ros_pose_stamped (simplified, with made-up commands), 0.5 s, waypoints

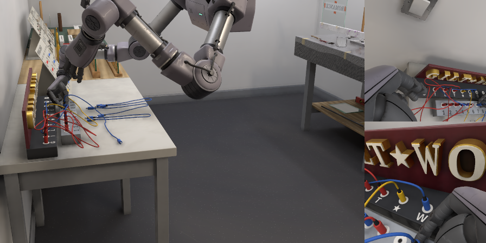R 574 -269 63, -31 61 -73, 95 24 -20, 0, tips 13 35 125, 21 55 126, 5 44 65, -12 42 58, -28 40 52. L 498 250 369, -33 -83 -46, -84 3 55, 96, tips 15 12 123, 26 -105 124, 5 -106 125, -16 -106 122, -40 -102 103. Base. Camera 580 1627 648, -25 -91 -34, -96 26 0
right_pose: {position: {x: 0.5745, y: -0.2691, z: 0.0632}, orientation: {x: -0.599, y: -0.710, z: -0.146, w: 0.340}}
right_gripper: {position: 0.0000}
right_thumb: {thumb_x: 0.0126, thumb_y: 0.0347, thumb_z: 0.1251}
right_index: {index_x: 0.0211, index_y: 0.0551, index_z: 0.1262}
right_middle: {middle_x: 0.0050, middle_y: 0.0443, middle_z: 0.0645}
right_ring: {ring_x: -0.0117, ring_y: 0.0422, ring_z: 0.0576}
right_little: {little_x: -0.0276, little_y: 0.0398, little_z: 0.0522}
left_pose: {position: {x: 0.4981, y: 0.2498, z: 0.3688}, orientation: {x: 0.685, y: -0.510, z: 0.136, w: 0.502}}
left_gripper: {position: 0.0960}
left_thumb: {thumb_x: 0.0150, thumb_y: 0.0120, thumb_z: 0.1231}
left_index: {index_x: 0.0259, index_y: -0.1054, index_z: 0.1244}
left_middle: {middle_x: 0.0050, middle_y: -0.1062, middle_z: 0.1253}
left_ring: {ring_x: -0.0161, ring_y: -0.1063, ring_z: 0.1217}
left_little: {little_x: -0.0397, little_y: -0.1021, little_z: 0.1032}
base: {forward: 0.0000, left: 0.0000, turn_left: 0.000}

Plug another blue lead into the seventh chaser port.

right_pose: {position: {x: 0.5711, y: -0.2679, z: 0.0580}, orientation: {x: -0.599, y: -0.710, z: -0.145, w: 0.341}}
right_gripper: {position: 0.0001}
right_thumb: {thumb_x: 0.0167, thumb_y: 0.0546, thumb_z: 0.1180}
right_index: {index_x: 0.0201, index_y: 0.0365, index_z: 0.1181}
right_middle: {middle_x: 0.0050, middle_y: 0.0450, middle_z: 0.0639}
right_ring: {ring_x: -0.0117, ring_y: 0.0432, ring_z: 0.0566}
right_little: {little_x: -0.0276, little_y: 0.0398, little_z: 0.0512}
left_pose: {position: {x: 0.4976, y: 0.2500, z: 0.3684}, orientation: {x: 0.685, y: -0.510, z: 0.136, w: 0.502}}
base: {forward: -0.0001, left: 0.0002, turn_left: 0.000}
